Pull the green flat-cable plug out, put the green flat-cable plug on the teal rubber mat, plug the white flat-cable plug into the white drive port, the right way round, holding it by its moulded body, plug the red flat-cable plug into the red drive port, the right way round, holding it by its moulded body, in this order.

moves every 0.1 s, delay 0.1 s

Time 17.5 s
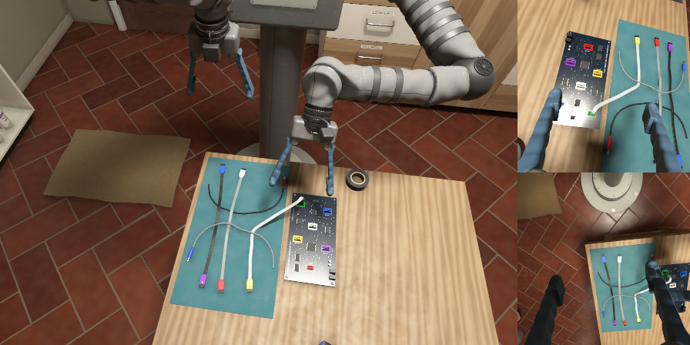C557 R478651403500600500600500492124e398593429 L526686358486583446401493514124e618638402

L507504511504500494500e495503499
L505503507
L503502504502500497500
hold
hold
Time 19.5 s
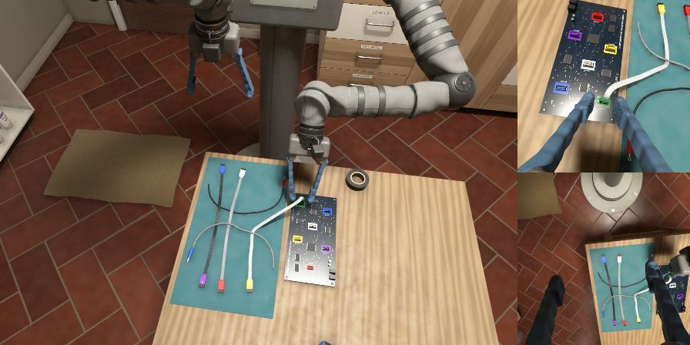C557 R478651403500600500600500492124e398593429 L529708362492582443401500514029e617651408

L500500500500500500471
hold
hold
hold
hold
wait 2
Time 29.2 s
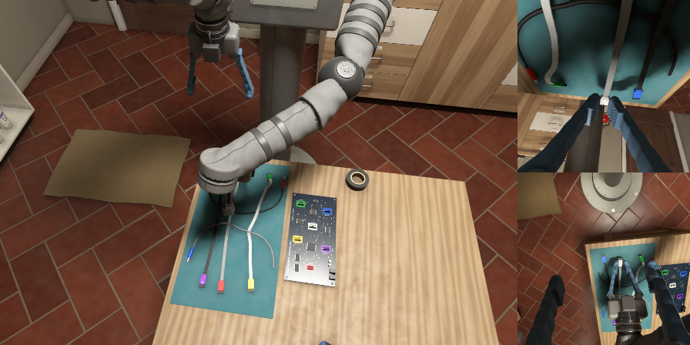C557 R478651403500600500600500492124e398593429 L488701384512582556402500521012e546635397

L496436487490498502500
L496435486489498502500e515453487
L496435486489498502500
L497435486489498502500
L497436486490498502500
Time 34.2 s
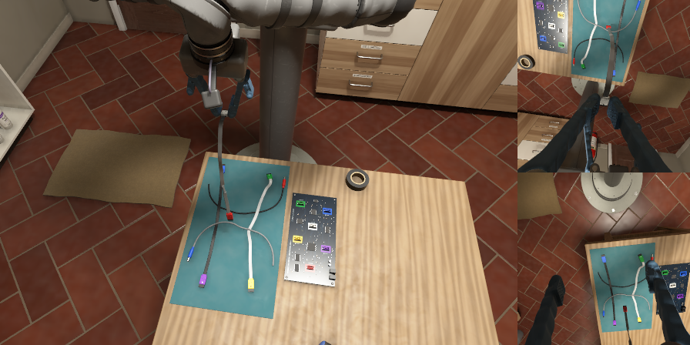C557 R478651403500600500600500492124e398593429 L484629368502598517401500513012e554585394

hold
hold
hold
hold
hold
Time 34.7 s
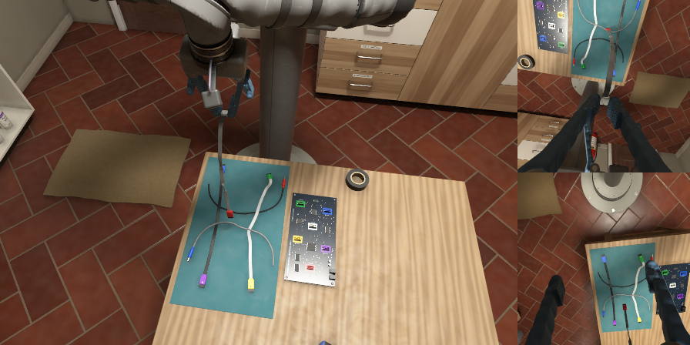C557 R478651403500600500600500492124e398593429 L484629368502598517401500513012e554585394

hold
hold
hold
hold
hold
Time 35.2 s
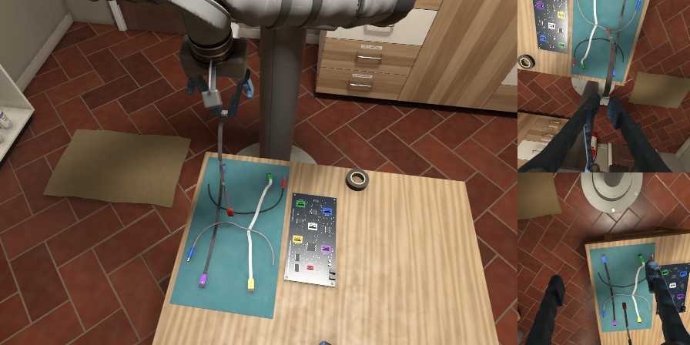C557 R478651403500600500600500492124e398593429 L484629368502598517401500513012e554585394

hold
hold
hold
hold
hold
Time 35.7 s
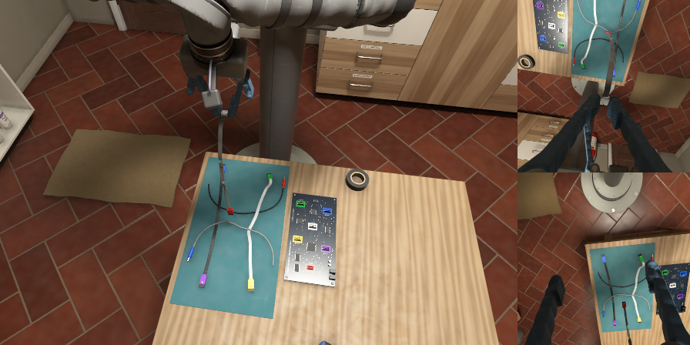C557 R478651403500600500600500492124e398593429 L484629368502598517401500513012e554585394

hold
hold
hold
hold
hold
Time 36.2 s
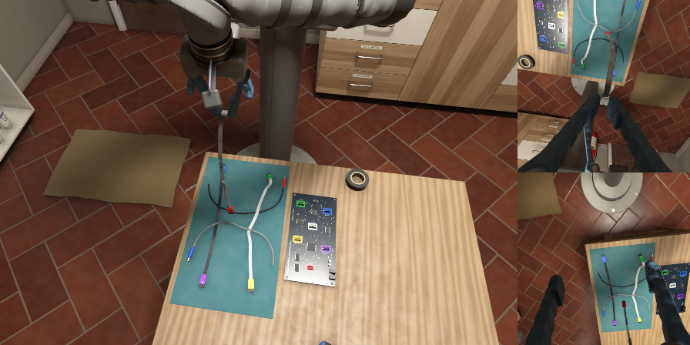C557 R478651403500600500600500492124e398593429 L484629368502598517401500513012e554585394

hold
hold
hold
L502500498
L505501496499499500500
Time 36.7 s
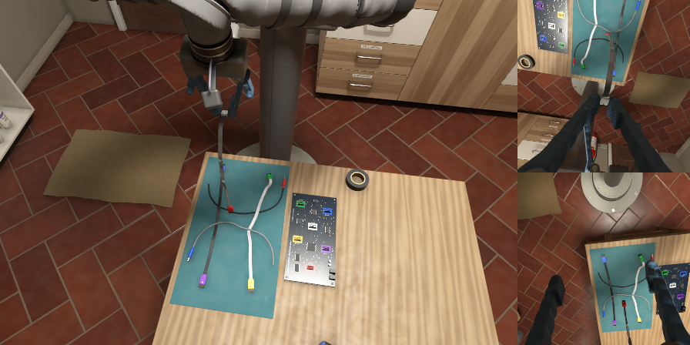C557 R478651403500600500600500492124e398593429 L484629368502598517401500513012e554585394

L510501491499498500500
L514502487498496500500
L520503482498495499500
L525503478497494499500
L531504472496493499500
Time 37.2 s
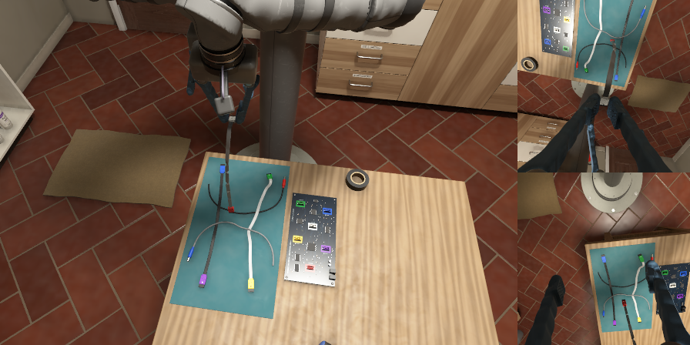C557 R478651403500600500600500492124e398593429 L488629364502599515400501509012e557585393

L536505468495492499500
L542506462495490498500
L547506458494489498500
L551507454494488498500
L554507452493487498500
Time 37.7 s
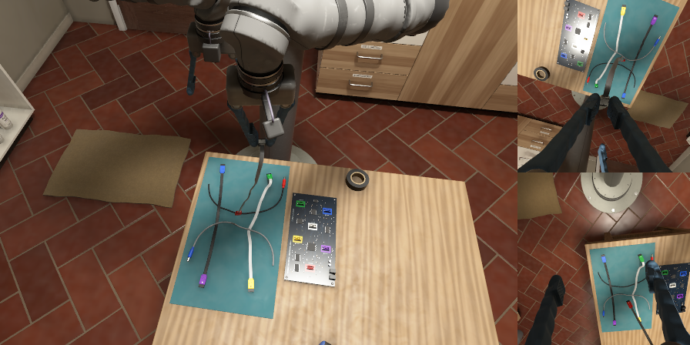C557 R478651403500600500600500492124e398593429 L504631350502600510400503497012e567587391

L556507451493487498500
L556507451493487498500
L556507451492487498500
L556508451492487498500
L556508450492487498500
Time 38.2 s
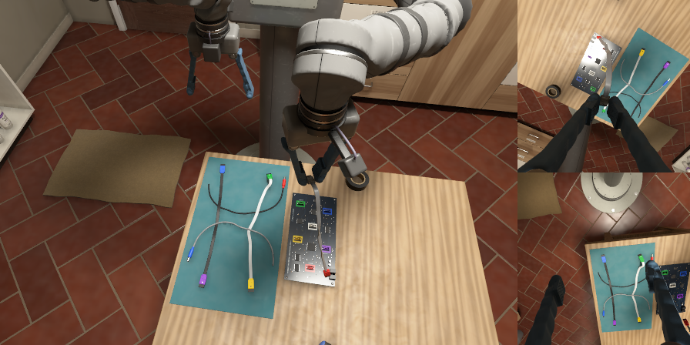C557 R478651403500600500600500492124e398593429 L525634331503600501402504479012e577590389

L557507450493487498500
L557507450493487498500
L556507451492487498500
L554508452492488498500
L552508454492488497500
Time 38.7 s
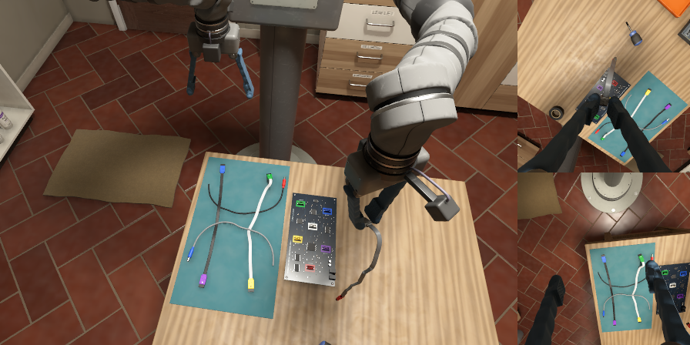C557 R478651403500600500600500492124e398593429 L547637312506600494407503462012e579593389

L547509458491490497500
L543510463490491497500e464496504
L535511470490494497500e497503500
L526511478491497497500
L518512486491499497500
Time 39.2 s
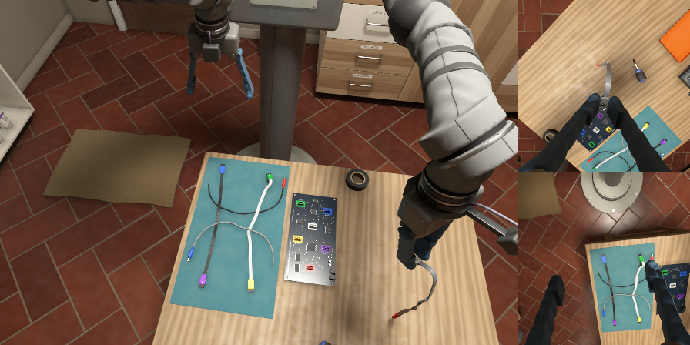C557 R477651403500600500600500492124e398593429 L564641298510598484413501451012e569592389

L511514495490501498500
L504517504489503499500
L496520515489506499500
L487522524488509499500e568526511
L478525534488512498500
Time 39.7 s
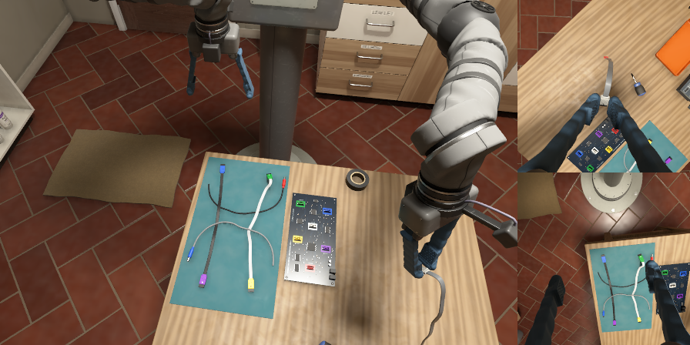C557 R478651403500600500600500492124e398593429 L567647297513595470412497453012e594600389

L472527541487514498500
L467529546487515498500
L465531549488515498500
L464534549488515497500
L464536548487515497500
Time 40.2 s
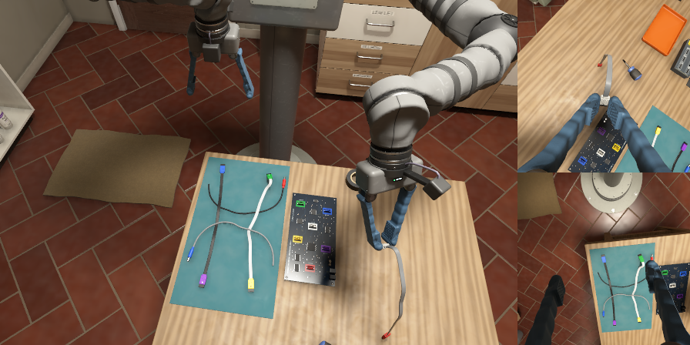C557 R478651403500600500600500492124e398593429 L556658313509587451405494471012e615609395

L466540546487515497500
L469544544487515497500
L472547542487515497500
L474550540487515497500
L477550536488514498500
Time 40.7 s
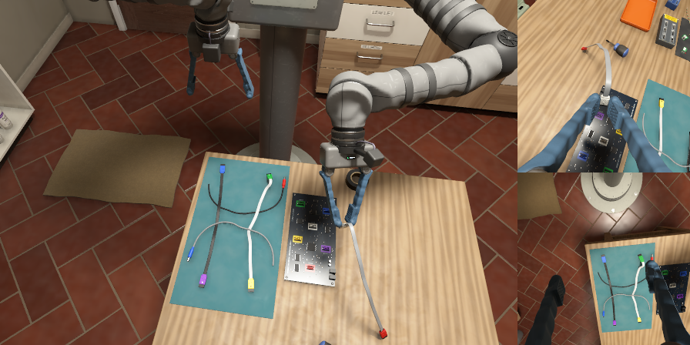C557 R478651403500600500600500492124e398593429 L544674330502577436401495491012e621620399

L481550532489513498500
L484547528490512499500
L487543524491511499500
L490538520492509499500
L493534516493507499500
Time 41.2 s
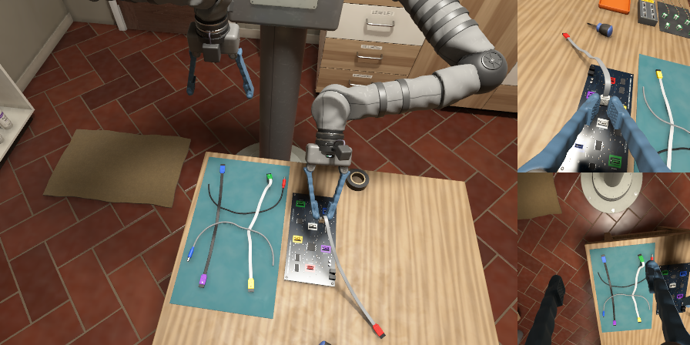C557 R478651403500600500600500492124e398593429 L537692342493567426400498508012e623634403

L495528512495506499500
L497522509496504499500
L498515505
L499510503499502500500
hold
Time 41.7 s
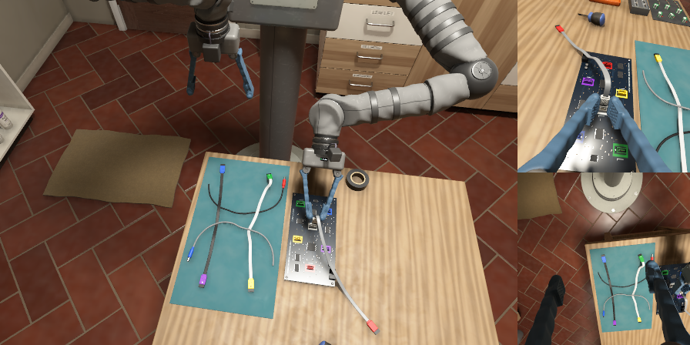C557 R478651403500600500600500492124e398593429 L536702346489562423401500514012e623641406

hold
L500501500500500500500
hold
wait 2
L500502500498500500500
L499504500497500500500
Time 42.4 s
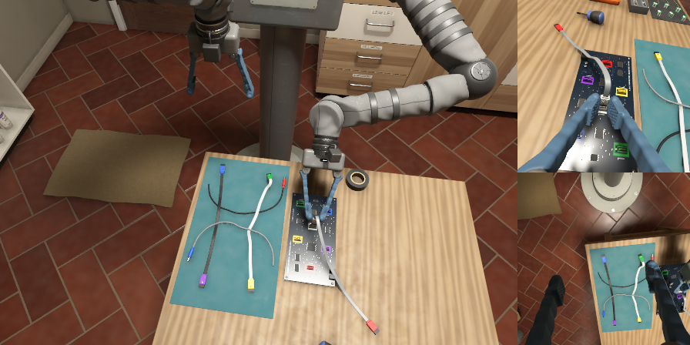C557 R478651403500600500600500492124e398593429 L536703346488562422401500515012e623642407

L499506500
L499506500498500500500
L500507500
L500507500
L500507500
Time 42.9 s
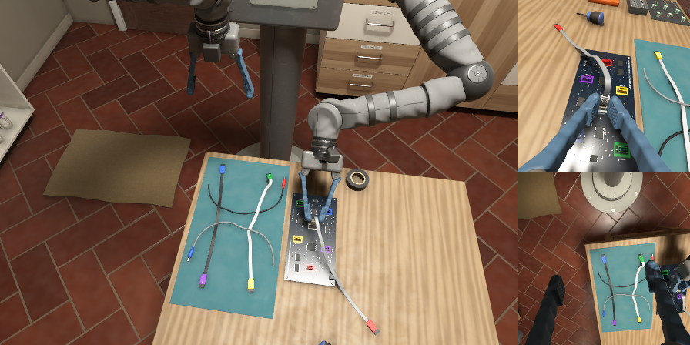C557 R478651403500600500600500492124e398593429 L535705346488560421401500515012e623644407

L500507500
L500508500
L500510499
L500511499
L500511500
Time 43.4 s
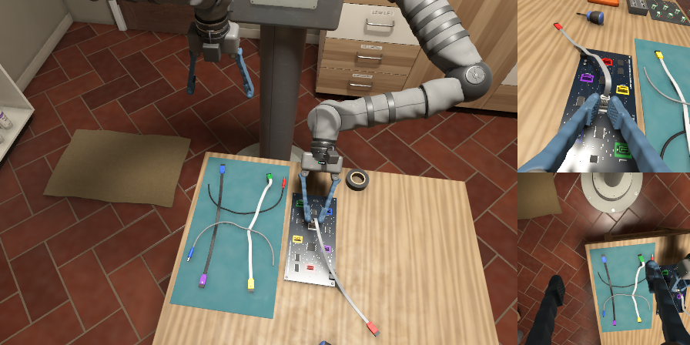C557 R478650403500600500600500492124e398593429 L535706345488559420401501515012e622645407

hold
hold
L501510501
hold
L501508500
hold
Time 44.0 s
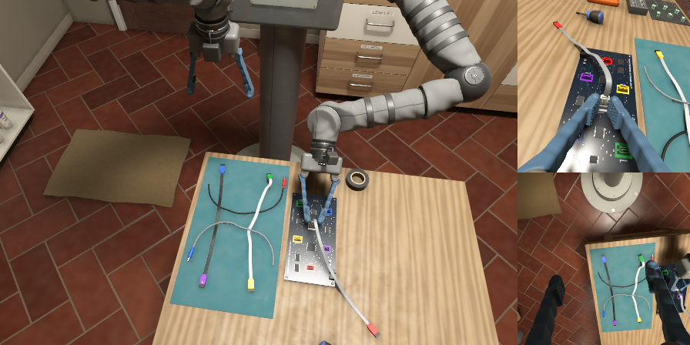C557 R478650403500600500600500492124e398593429 L535707345488558420401500515012e622645408

L501507500
L501504500
L501501500
L501499500
hold
hold
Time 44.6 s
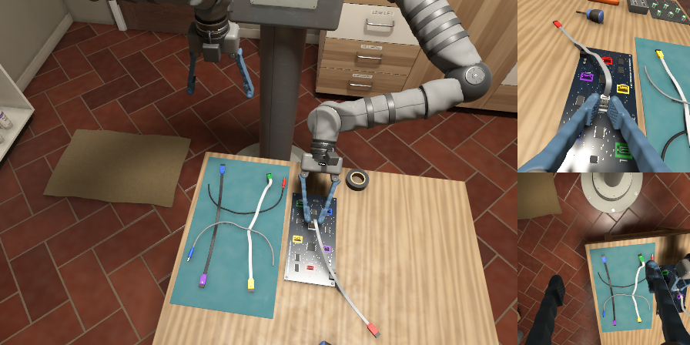C557 R478651403500600500600500492124e398593429 L535707345488559420401500515012e622645407

hold
L500498500500500500517
hold
hold
hold
hold
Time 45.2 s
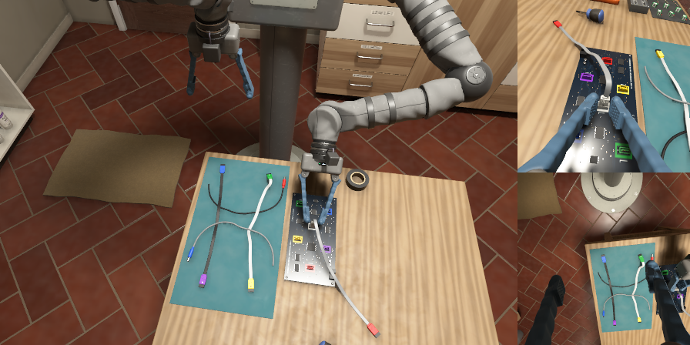C557 R478651403500600500600500492124e398593429 L535706345488560421401500515028e623644407

L500500500
hold
L500495499500498500500
L500489498499496500500e495497495
L500477496499492500500
L501468492498489499500
L504464485498486499500
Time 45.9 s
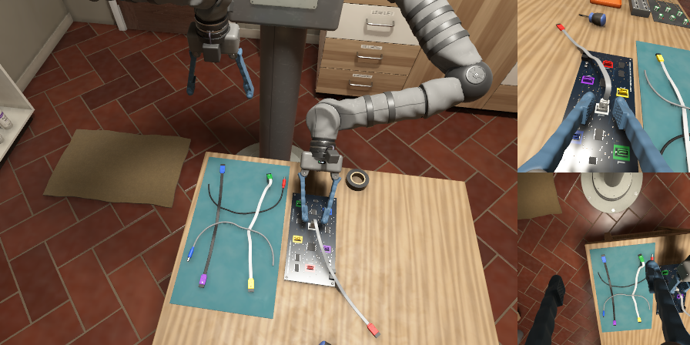C557 R478651403500600500600500492124e398593429 L535704345491559420401500511029e622644406

L508466477498484499500
L516476464498483499500
L521486453497483499500
L528495442497483499500
L530499437497483500500
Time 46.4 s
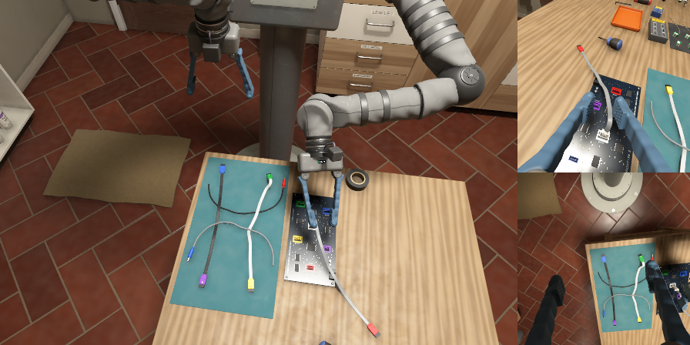C557 R478651403500600500600500492124e398593429 L539692335508557418400501491029e615643403

L533502434497483500500
L533503434497483500500e475494488
L532506435497483499500e470494487
L531509437497483499500
L529514441497484499500
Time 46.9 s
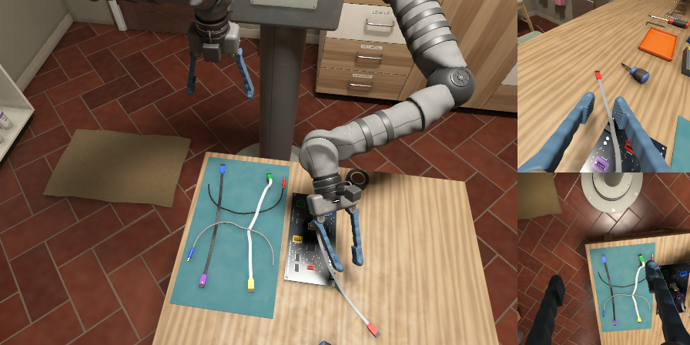C557 R478651403500600500600500492124e398593428 L551693310527554421405501468029e607641398

L527519445497484500500
L524521450497484500500
L521522455497485500500
L516519464498488499500
L512514474498492499500
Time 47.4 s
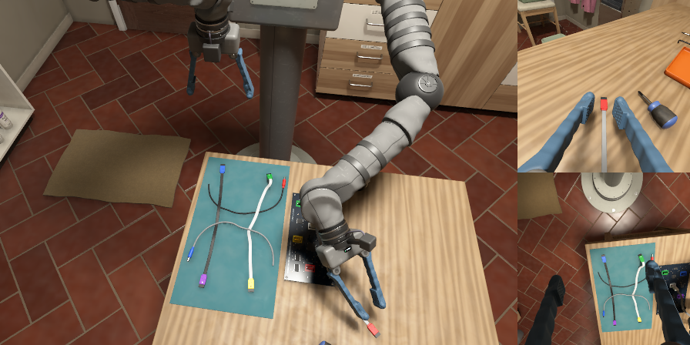C557 R478651403500600500600500492124e398593428 L562700288545552427415501448029e587642394

L507508485
L504503492499498500500
hold
hold
hold
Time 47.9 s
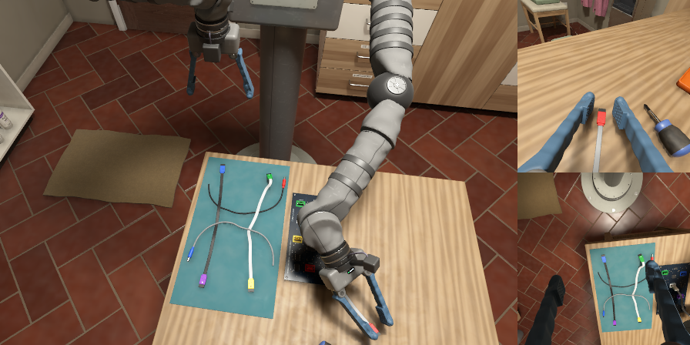C557 R478651403500600500600500492124e398593429 L565703282551550430419500441029e573643394

hold
L499505500
L499509500
L499515501
L500517501
L500515500
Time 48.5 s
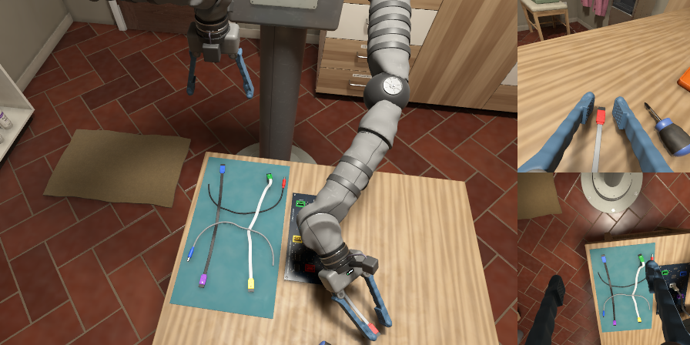C557 R478651403500600500600500492124e398593429 L565705281551550430419500441029e571643395

L500511500
hold
hold
L500502500
L500502500500500500471
hold
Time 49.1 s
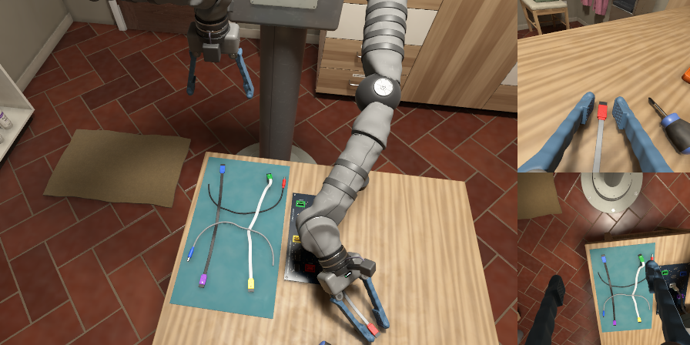C557 R478651403500600500600500492124e398593429 L565709282551550430419500441029e568645396

hold
hold
hold
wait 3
L499497501501500500500
L499492502502501501500
